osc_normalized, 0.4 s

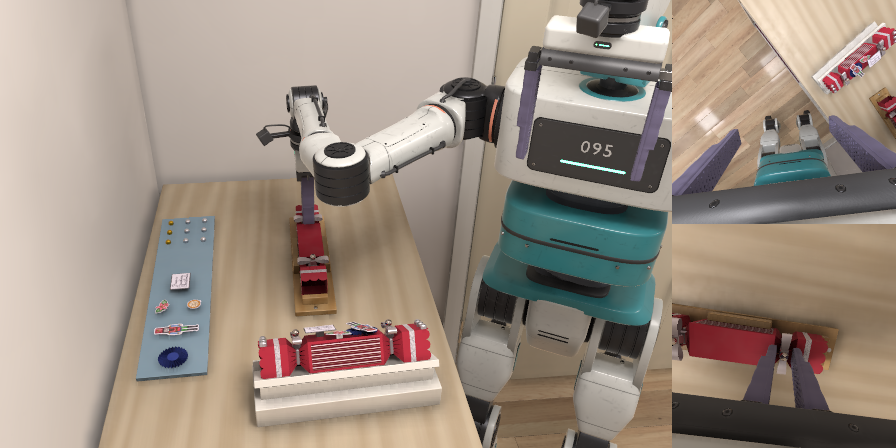R 103 -541 76, 0 0 -100, -86 -50 0, 22. L 372 -13 459, 0 0 -100, 0 -100 0, 128. Base. Camera 1179 25 856, -76 -35 -55, -42 91 0

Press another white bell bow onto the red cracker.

[0.001, -0.001, 0.116, 0.000, 0.000, 0.000, 0.66, 0.000, 0.000, 0.000, 0.000, 0.000, 0.000, -1.00, 0.000, 0.000, 0.000]
